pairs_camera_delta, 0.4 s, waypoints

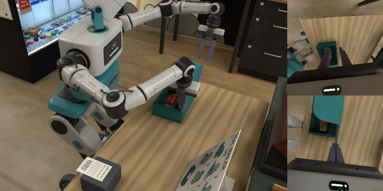R 173 46 1265, 6 60 79, 91 29 -29, 2. L 322 -200 1491, -18 91 36, 92 29 -27, 36. Base. Camera 939, 4 -80 -60

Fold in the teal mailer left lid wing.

R: position x=+0 y=+0 z=+0 rotation rx=+0.0 ry=-0.1 rz=+0.0 grip=-2 | L: position x=+0 y=+8 z=+2 rotation rx=-0.1 ry=+0.0 rz=+0.0 | base forward=+0 left=+0 turn_left=+0.0
